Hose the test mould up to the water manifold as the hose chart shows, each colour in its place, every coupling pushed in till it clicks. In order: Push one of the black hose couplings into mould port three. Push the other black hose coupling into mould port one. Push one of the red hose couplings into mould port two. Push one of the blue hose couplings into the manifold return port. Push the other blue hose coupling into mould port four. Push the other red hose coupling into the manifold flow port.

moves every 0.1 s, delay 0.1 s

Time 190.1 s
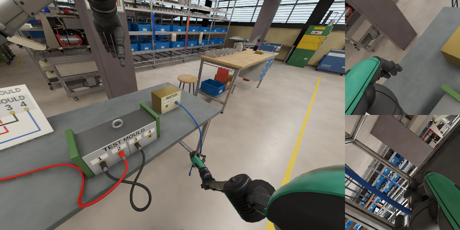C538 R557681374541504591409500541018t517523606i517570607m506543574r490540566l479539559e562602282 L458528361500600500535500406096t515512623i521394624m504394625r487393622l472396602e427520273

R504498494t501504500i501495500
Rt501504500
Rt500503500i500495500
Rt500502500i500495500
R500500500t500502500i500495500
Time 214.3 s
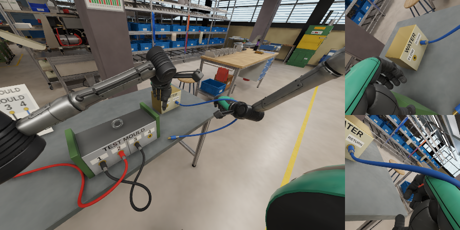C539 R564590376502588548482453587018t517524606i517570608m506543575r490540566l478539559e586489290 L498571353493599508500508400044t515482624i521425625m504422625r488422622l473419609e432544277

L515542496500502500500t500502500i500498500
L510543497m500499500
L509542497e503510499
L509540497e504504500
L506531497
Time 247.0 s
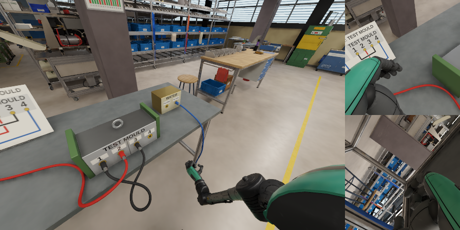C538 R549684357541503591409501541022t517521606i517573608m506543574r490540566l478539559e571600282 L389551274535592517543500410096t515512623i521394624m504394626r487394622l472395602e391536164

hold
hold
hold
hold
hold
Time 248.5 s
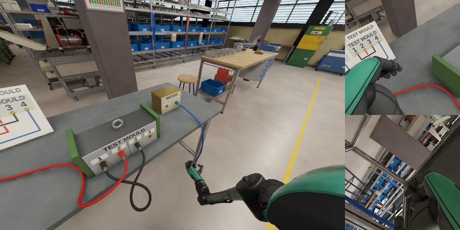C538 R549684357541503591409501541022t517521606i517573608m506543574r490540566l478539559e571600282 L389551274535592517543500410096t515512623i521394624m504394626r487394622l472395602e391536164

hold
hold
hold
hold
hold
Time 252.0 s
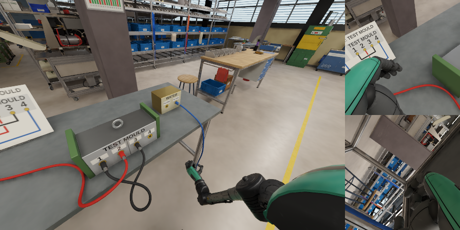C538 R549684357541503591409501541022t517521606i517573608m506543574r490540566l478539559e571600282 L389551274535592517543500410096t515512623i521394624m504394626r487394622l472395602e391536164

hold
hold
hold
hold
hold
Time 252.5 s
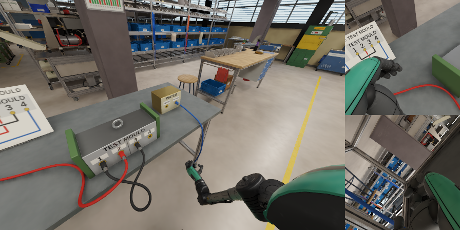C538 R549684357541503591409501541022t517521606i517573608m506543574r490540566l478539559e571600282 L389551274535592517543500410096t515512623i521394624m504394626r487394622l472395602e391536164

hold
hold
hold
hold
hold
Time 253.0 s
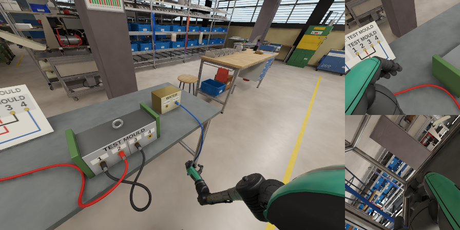C538 R549684357541503591409501541022t517521606i517573608m506543574r490540566l478539559e571600282 L389551274535592517543500410096t515512623i521394624m504394626r487394622l472395602e391536164

hold
hold
hold
hold
hold
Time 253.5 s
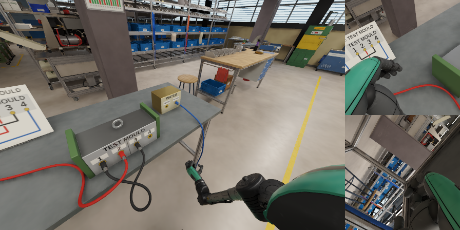C538 R549684357541503591409501541022t517521606i517573608m506543574r490540566l478539559e571600282 L389551274535592517543500410096t515512623i521394624m504394626r487394622l472395602e391536164

hold
hold
hold
hold
hold
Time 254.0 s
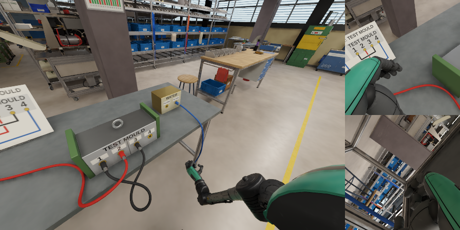C538 R549684357541503591409501541022t517521606i517573608m506543574r490540566l478539559e571600282 L389551274535592517543500410096t515512623i521394624m504394626r487394622l472395602e391536164

hold
hold
hold
hold
hold
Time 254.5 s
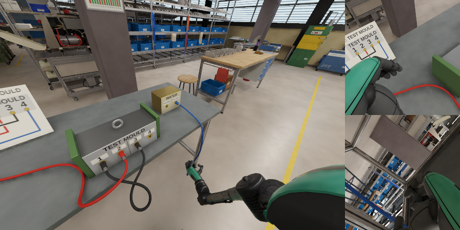C538 R549684357541503591409501541022t517521606i517573608m506543574r490540566l478539559e571600282 L389551274535592517543500410096t515512623i521394624m504394626r487394622l472395602e391536164

hold
hold
hold
hold
hold
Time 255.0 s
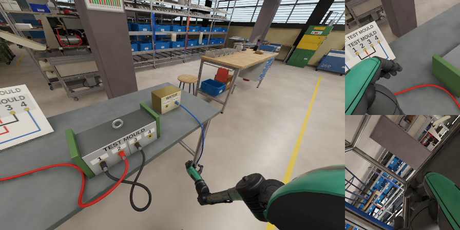C538 R549684357541503591409501541022t517521606i517573608m506543574r490540566l478539559e571600282 L389551274535592517543500410096t515512623i521394624m504394626r487394622l472395602e391536164

hold
hold
hold
hold
hold
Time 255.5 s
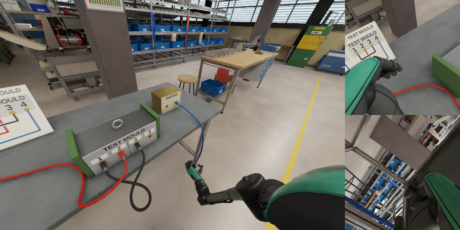C538 R549684357541503591409501541022t517521606i517573608m506543574r490540566l478539559e571600282 L389551274535592517543500410096t515512623i521394624m504394626r487394622l472395602e391536164

hold
hold
hold
hold
hold
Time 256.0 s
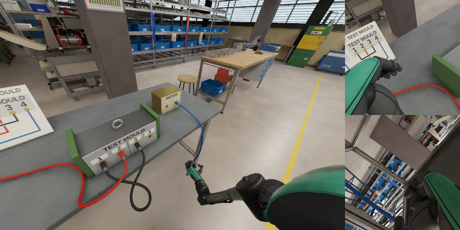C538 R549684357541503591409501541022t517521606i517573608m506543574r490540566l478539559e571600282 L389551274535592517543500410096t515512623i521394624m504394626r487394622l472395602e391536164

hold
hold
hold
R503499504
R506498510499500501500
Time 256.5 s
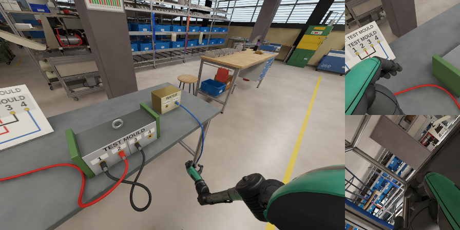C538 R549684358541503591409501541022t517521606i517573608m506543574r490540566l478539559e571600282 L389551274535592517543500410096t515512623i521394624m504394626r487394622l472395602e391536164

R509497517
R511496522498500501500
R511496524
R513496524498500501500
R511496523
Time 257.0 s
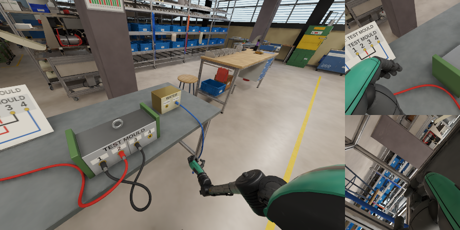C538 R555682368541507591409501541022t517521606i517573608m506543574r490540566l478539559e570599284 L389551274535592517543500410096t515512623i521394624m504394626r487394622l472395602e391536164

R512496523498500500500
R510497519
R508498514499501501500
R504498508
hold
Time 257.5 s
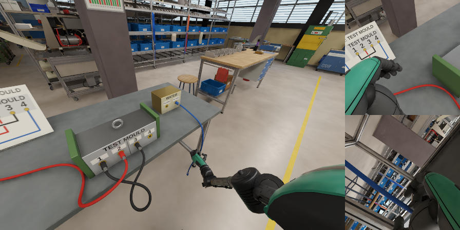C538 R559681377541509591409501541022t517521606i517573608m506543574r490540566l478539559e567599286 L389551274535592517543500410096t515512623i521394624m504394626r487394622l472395602e391536164

hold
hold
hold
hold
hold
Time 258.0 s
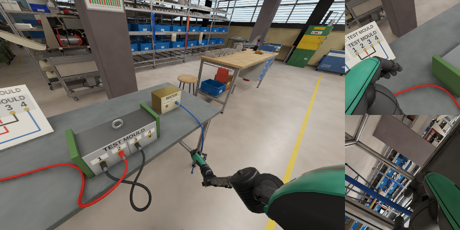C538 R559680377541509591409500541022t517521606i517573608m506543574r490540566l478539559e567599286 L389551274535592517543500410096t515512623i521394624m504394626r487394622l472395602e391536164

hold
hold
hold
hold
hold
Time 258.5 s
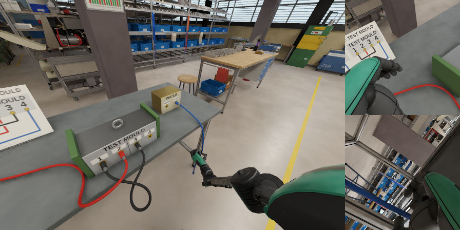C538 R559680377541509591409500541022t517521606i517573608m506543574r490540566l478539559e567599286 L389551274535592517543500410096t515512623i521394624m504394626r487394622l472395602e391536164

hold
hold
hold
hold
hold
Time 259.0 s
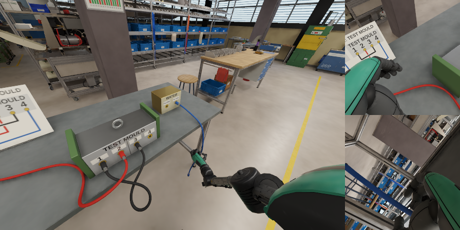C538 R559680377541509591409500541022t517521606i517573608m506543574r490540566l478539559e567599286 L389551274535592517543500410096t515512623i521394624m504394626r487394622l472395602e391536164

hold
hold
hold
hold
hold
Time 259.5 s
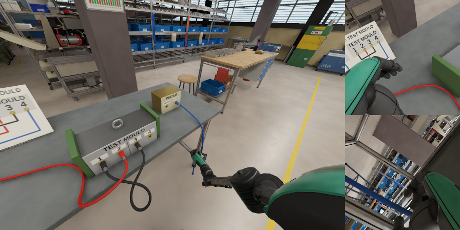C538 R559680377541509591409500541022t517521606i517573608m506543574r490540566l478539559e567599286 L389551274535592517543500410096t515512623i521394624m504394626r487394622l472395602e391536164

hold
hold
hold
hold
hold
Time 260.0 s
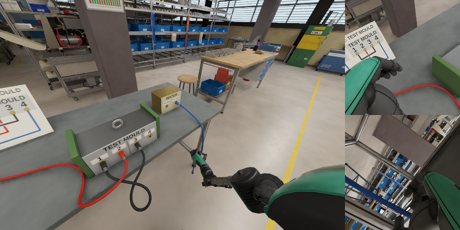C538 R559680377541509591409500541022t517521606i517573608m506543574r490540566l478539559e567599286 L389551274535592517543500410096t515512623i521394624m504394626r487394622l472395602e391536164

hold
hold
hold
hold
hold
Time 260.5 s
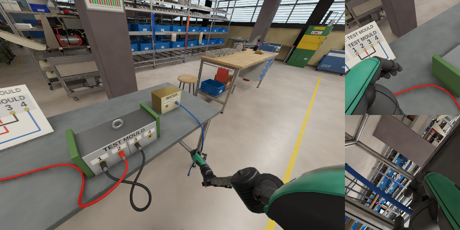C538 R559680377541509591409500541022t517521606i517573608m506543574r490540566l478539559e567599286 L389551274535592517543500410096t515512623i521394624m504394626r487394622l472395602e391536164

hold
hold
hold
hold
hold
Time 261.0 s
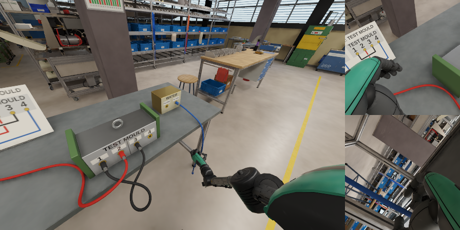C538 R559680377541509591409500541022t517521606i517573608m506543574r490540566l478539559e567599286 L389551274535592517543500410096t515512623i521394624m504394626r487394622l472395602e391536164

hold
hold
hold
R502500500t500501500i500499500
R504501499t500505499i500495498m500500499r500500499l501500499
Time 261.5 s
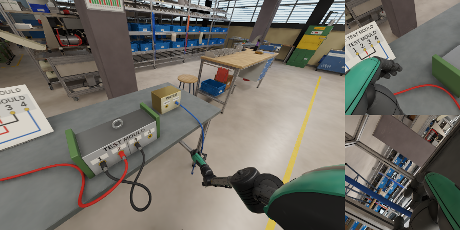C538 R560680377541509591409500541022t517521606i517573608m506543574r490540566l478539559e567599286 L389551274535592517543500410096t515512623i521394624m504394626r487394622l472395602e391536164

R504501499t500502500i500498500m500500501r499500500l501500500
Rt500504500i500496500r500500501
Ri500496501r500500501
Ri500495500
Rt501502500i501495500
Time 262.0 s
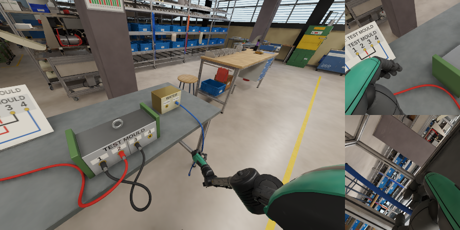C538 R561681377541509591409500541013t517526606i517567608m506543575r490540566l479539559e567599285 L389551274535592517543500410096t515512623i521394624m504394626r487394622l472395602e391536164

Rt501502500i501495500
Rt501503500i501495500
Rt500503500i500495500
Rt500503500i500495500
Rt500503500i501495500
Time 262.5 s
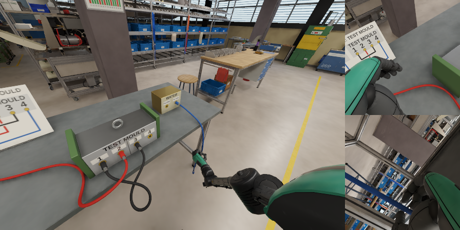C538 R561681377541509591409500541006t518530606i518560608m506543575r490540566l479539559e567599285 L389551274535592517543500410096t515512623i521394624m504394626r487394622l472395602e391536164

Rt500504500i501495500
Rt500504500i500495500
Rt500504500i500495500m500500499
Rt500503500i500495499
Rt501500499i501494498
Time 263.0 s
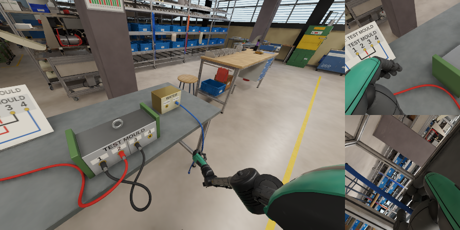C538 R561681377541509591409501541000t517533607i519553609m506544575r490540566l479539559e567599285 L389551274535592517543500410096t515512623i521394624m504394626r487394622l472395602e391536164

Rt501506497i501495497r500500499
Rt502515492i503487491m500500497r500500497l500500498
Rt503523486i504481485
Rt503524485i505480483m500500497r500500497l501500497
Ri505480484m500500497r500500497
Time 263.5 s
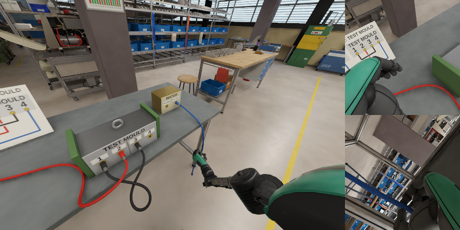C538 R561681377541509591409500541000t517535605i519552607m506545573r490540563l479539557e567599285 L389551274535592517543500410096t515512623i521394624m504394626r487394622l472395602e391536164

Rt503522487m500500497r500500497l501501498
Ri504480486m500500497r500500497l500500498
Rm500500497r500500497l500500498
Rm500500497l500500498
Rm500500497r500501497l500501498
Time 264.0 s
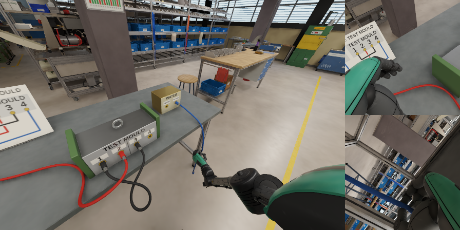C538 R561681377541509591409501541000t517535605i519552607m506546571r490540559l479540554e567599285 L389551274535592517543500410096t515512623i521394624m504394626r487394622l472395602e391536164

Rm500500497l500501498
Ri504480485m500500497
Rm500500497r500501499l500501499
Rm500500497
Rr499502499l500501499
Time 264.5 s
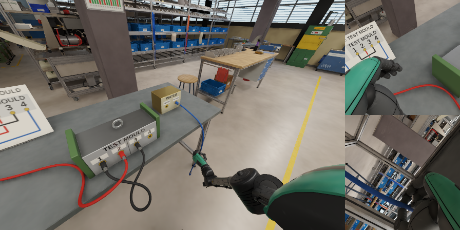C538 R561681377541509591409500541000t517536605i519552607m506547567r490541557l478541551e567599285 L389551274535592517543500410096t515512623i521394624m504394626r487394622l472395602e391536164

Rm500499498
Rm500499498
hold
Rm500499498
hold
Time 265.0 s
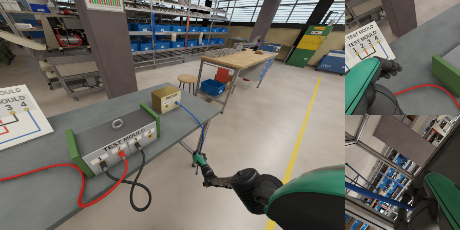C538 R561681377541509591409500541000t517536605i519552607m506546564r490543556l478542551e567599285 L389551274535592517543500410096t515512623i521394624m504394626r487394622l472395602e391536164

hold
hold
hold
hold
hold
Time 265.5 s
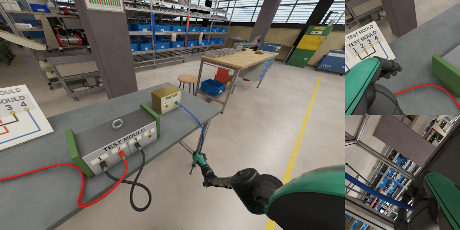C538 R561681377541509591409500541000t517536605i519552607m506545563r490543556l478542551e567599285 L389551274535592517543500410096t515512623i521394624m504394626r487394622l472395602e391536164

hold
hold
hold
hold
hold
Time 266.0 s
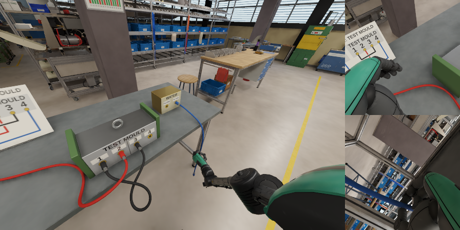C538 R561681377541509591409500541000t517536605i519552607m506545563r490543556l478542551e567599285 L389551274535592517543500410096t515512623i521394624m504394626r487394622l472395602e391536164

hold
hold
hold
hold
hold
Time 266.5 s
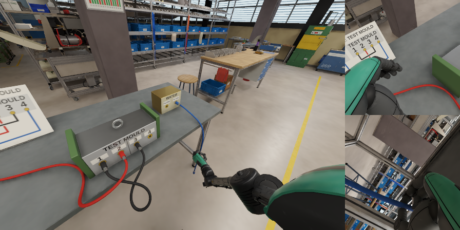C538 R561681377541509591409500541000t517536605i519552607m506545563r490543556l478542551e567599285 L389551274535592517543500410096t515512623i521394624m504394626r487394622l472395602e391536164

hold
hold
hold
hold
hold
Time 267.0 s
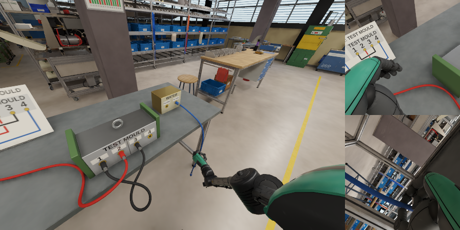C538 R561681377541509591409500541000t517536605i519552607m506545563r490543556l478542551e567599285 L389551274535592517543500410096t515512623i521394624m504394626r487394622l472395602e391536164

hold
hold
Re503497505
hold
R501500500e498497506
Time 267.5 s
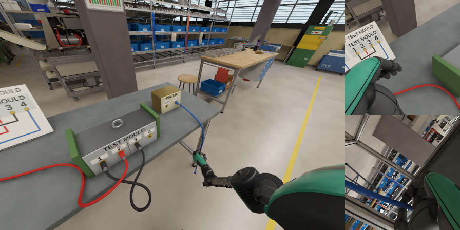C539 R561680377541509591409500541000t517536605i519552607m506545563r490543556l478542551e568598286 L389551274535592517543500410096t515512623i521394624m504394626r487394622l472395602e391536164

Re495497505
hold
Re495498504
R501500499
R502500499499500499500e497494508
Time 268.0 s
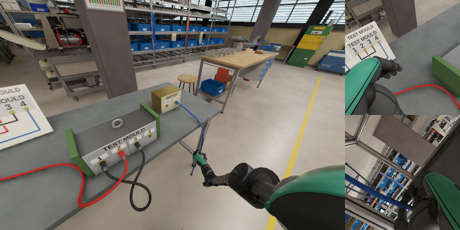C539 R560680377541509591409500541000t517536605i519552607m506545563r490543556l478542551e566597288 L389551274535592517543500410096t515512623i521394624m504394626r487394622l472395602e391536164

R506497497497501500500e510484517
R508489494495502502500e526471525
R512482488491504505500e543460526
R514475485489505507500e551455519
R516470483487505508500e554453511
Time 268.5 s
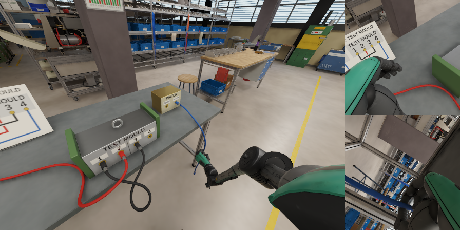C539 R566675372545522587411501546000t517536605i519552607m506545563r490543556l478542551e580582299 L389551274535592517543500410096t515512623i521394624m504394626r487394622l472395602e391536164

R518467482486506508500
R519464481485506509500
R519461482485506510500
R517456483485506511500
R514452485485506512500
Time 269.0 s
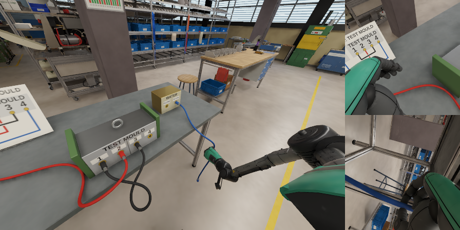C539 R576658361548550572417500556000t517536605i519552607m506545563r490543556l478542551e607557294 L389551274535592517543500410096t515512623i521394624m504394626r487394622l472395602e391536164

R512449486485506513500
R511448486486505513500
R511449486486505512500
R511451487487505511500
R511453489487505511500
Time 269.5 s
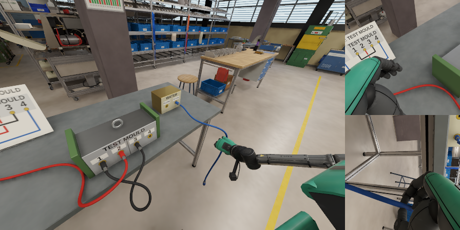C538 R582637354542574552423499563000t517536605i519553607m506545563r490543556l478542551e623543272 L389551274535592517543500410096t515512623i521394624m504394626r487394622l472395602e391536164

R511455490488505511500
R510455492489505511500e504475471
R506453495491505511500
R500450499493504510500
R495449503495504509500
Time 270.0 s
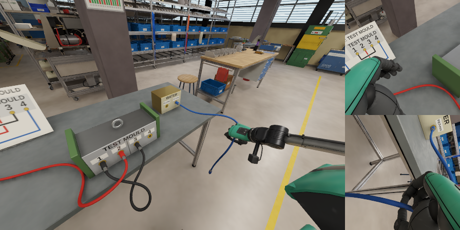C538 R586613348530589534429497570000t517536605i519553607m506545563r490543556l478542551e627531253 L389551274535592517543500410096t515512623i521394624m504394626r487394622l472395602e391536164

R492449506497504509500
R491449507499504509500e498490489
R491449507499503509500e500497489
R491449507499503509500
R491448507499504509500
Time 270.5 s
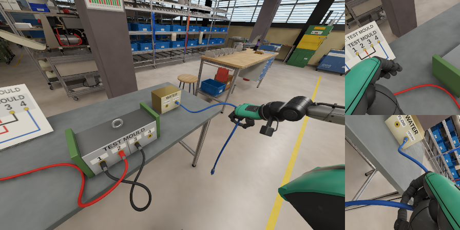C539 R581587351517594529433489574000t517536605i519553607m506545563r490543556l478542551e626522248 L389551274535592517543500410096t515512623i521394624m504394626r487394622l472395602e391536164

R491449506498504509500
R489450507499503509500
R487452508500504508500
R485454509501505507500
R480457511502506506500
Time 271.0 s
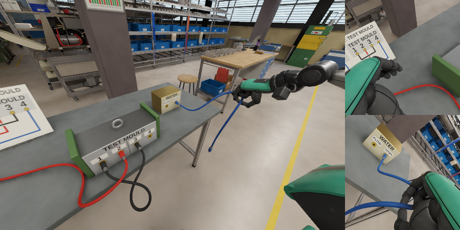C538 R575562354504596527441481578000t517536605i519553607m506545563r490543556l478542551e627523248 L389551274535592517543500410096t515512623i521394624m504394626r487394622l472395602e391536164

R476461512503508505500
R474463512504508504500
R474463513505508504500
R474462513505509504500
R474463513505509503500
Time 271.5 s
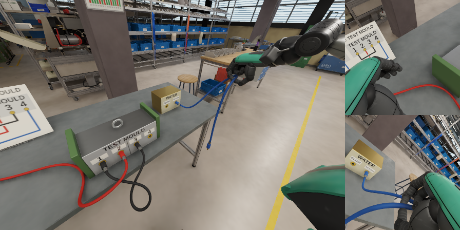C538 R561539361500594534456470585000t517536605i519553607m506545563r490543556l478542551e625528264 L389551274535592517543500410096t515512623i521394624m504394626r487394622l472395602e391536164

R474464513504508503500
R473467514504506503500
R473473515503504502500
R472479515
R471482515501501499500
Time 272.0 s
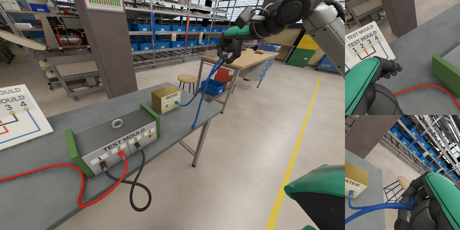C539 R547524369499592538466464587000t517536605i519553607m506545563r490543556l478542551e611541292 L389551274535592517543500410096t515512623i521394624m504394626r487394622l472395602e391536164

R471483515
R471484514
R473486514
R475489512
R478492511
